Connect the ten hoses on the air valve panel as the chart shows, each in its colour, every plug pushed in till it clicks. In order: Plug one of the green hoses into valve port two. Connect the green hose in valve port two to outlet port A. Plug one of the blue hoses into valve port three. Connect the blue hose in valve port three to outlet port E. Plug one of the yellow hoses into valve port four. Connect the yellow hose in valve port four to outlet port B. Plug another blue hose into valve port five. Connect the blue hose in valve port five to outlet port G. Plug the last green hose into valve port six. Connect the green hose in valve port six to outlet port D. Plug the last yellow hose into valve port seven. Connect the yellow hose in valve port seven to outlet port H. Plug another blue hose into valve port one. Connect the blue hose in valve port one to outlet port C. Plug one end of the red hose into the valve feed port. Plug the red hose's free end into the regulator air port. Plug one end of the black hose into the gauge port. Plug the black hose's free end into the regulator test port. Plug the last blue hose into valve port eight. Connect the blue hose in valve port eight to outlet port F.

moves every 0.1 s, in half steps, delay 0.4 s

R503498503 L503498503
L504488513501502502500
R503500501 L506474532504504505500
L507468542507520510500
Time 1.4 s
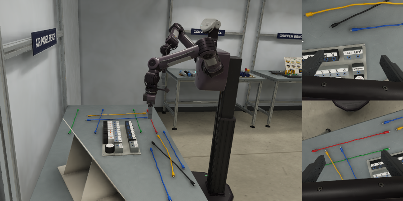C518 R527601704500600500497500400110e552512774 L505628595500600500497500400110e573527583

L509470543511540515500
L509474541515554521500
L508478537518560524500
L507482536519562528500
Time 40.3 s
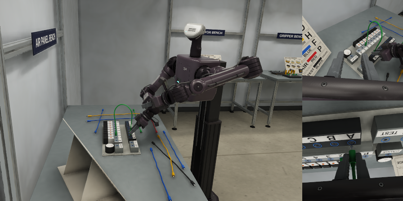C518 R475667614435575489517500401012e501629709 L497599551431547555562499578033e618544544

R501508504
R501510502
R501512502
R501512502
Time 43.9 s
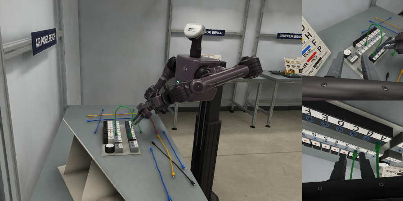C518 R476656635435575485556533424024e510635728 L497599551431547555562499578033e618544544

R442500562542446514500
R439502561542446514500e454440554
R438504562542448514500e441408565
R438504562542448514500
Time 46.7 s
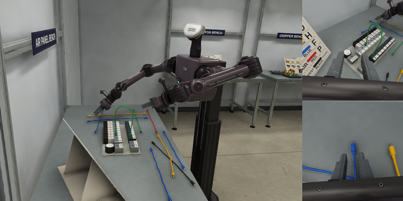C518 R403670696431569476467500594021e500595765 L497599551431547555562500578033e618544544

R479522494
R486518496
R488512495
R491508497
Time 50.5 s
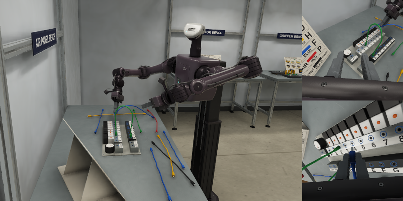C518 R451648651505581442528555579011e490598752 L497599551431547555562499578033e618544544

R489514466505538475500
R490518468506542473500
R491524471506544473500
R492530475504542474500
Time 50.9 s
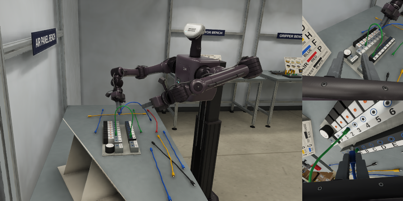C518 R455645639516577438553546571011e485597744 L497599551431547555562499578033e618544544

R493534479504542474500
R495538483504542474500
R496540489504540474500
R498540492503538476500
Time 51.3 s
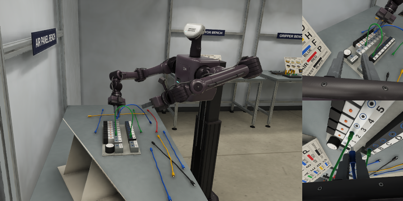C518 R453650632512577437581529551011e484601738 L497599551431547555562499578033e618544544

R501536496502532480500
R500530500502526485500
R501522502501518489500
R501514502500510492500
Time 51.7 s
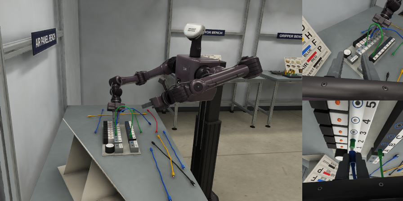C518 R451659629508577437597509523011e486607735 L497599551431547555562499578033e618544544

R501504502499504496500
hold
hold
hold
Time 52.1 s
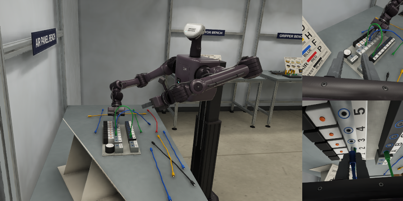C518 R451665628506577436600500509011e488610734 L497599551431547555562499578033e618544544

hold
hold
R503498503
hold
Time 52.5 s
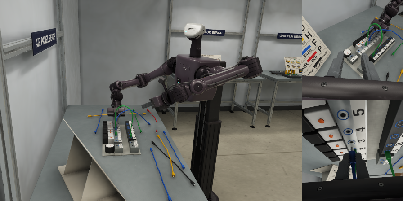C518 R451665628506577436600500509011e488610735 L497599551431547555562499578033e618544544

R501498504
hold
hold
hold
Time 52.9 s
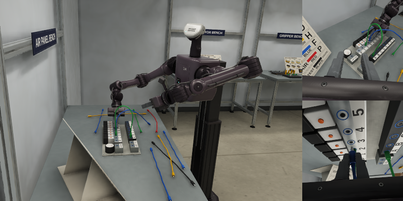C518 R451665628506577436600500509011e488610735 L497599551431547555562499578033e618544544

hold
hold
hold
hold
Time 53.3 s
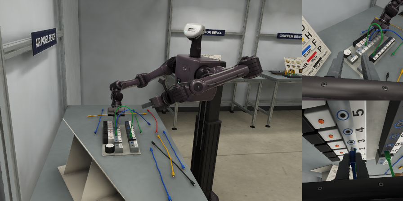C518 R451665628506577436600500509011e488610735 L497599551431547555562499578033e618544544

hold
hold
hold
hold
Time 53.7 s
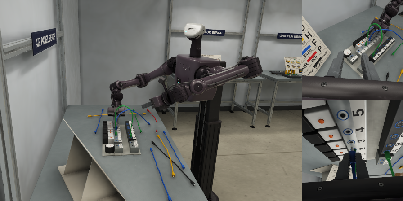C518 R451665628506577436600500509011e488610735 L497599551431547555562499578033e618544544

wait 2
R501502502
R501506502
R501508502
R501508502
R501508502
R501508502
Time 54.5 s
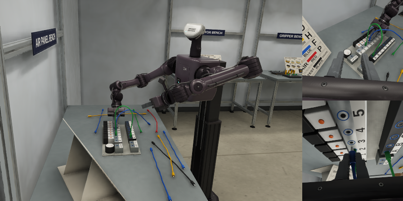C518 R451666628506577436600500509011e488611735 L497599551431547555562499578033e618544544

R501508502
R501508502
R503508503
R503510501
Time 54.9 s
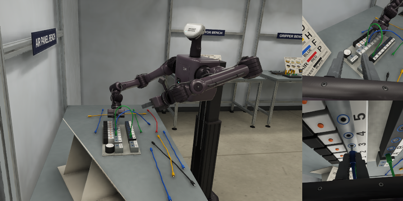C518 R451668628506577436600500509011e488611734 L497599551431547555562499578033e618544544

R503512501
R503512501
R503516501
R503518501
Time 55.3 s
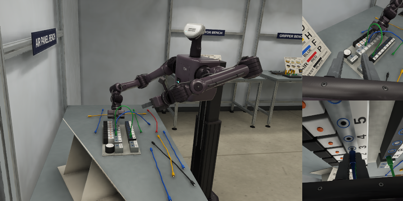C518 R451669628505577436600500509011e489612734 L497599551431547555562500578033e618544544

R503520501
R503520501
R503522501
R503524501
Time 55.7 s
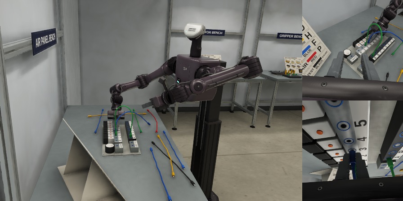C518 R451671628506576436600500509011e489612734 L497599551431547555562500578033e618544544

R503522501
R503518501
R503512501
R503508501
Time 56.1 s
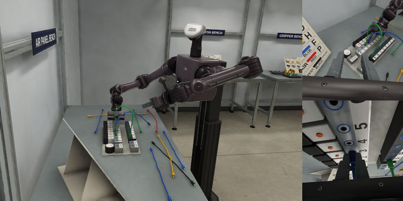C518 R451671628506576435600500509011e489613734 L497599551431547555562500578033e618544544

R503506501
hold
hold
hold
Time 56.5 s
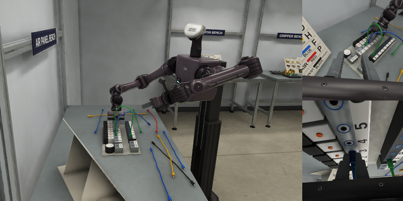C518 R451671628506576436600500509011e489612734 L497599551431547555562499578033e618544544

R503500501
R503496501502502499515
R503496501502500499513
R503496501500500500500
hold
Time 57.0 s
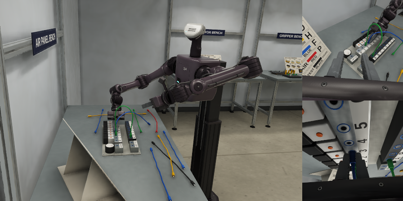C518 R451671628506577436600500509011e489612734 L497599551431547555562499578033e618544544

hold
hold
R499496504
R500488513
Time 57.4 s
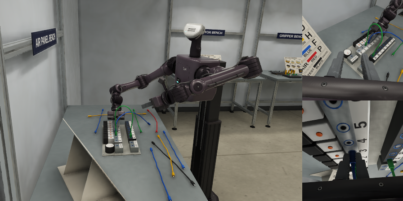C518 R451671628506577437600500508019e489612734 L497599551431547555562499578033e618544544

R500474521
R500458534
R499446544
R507454555
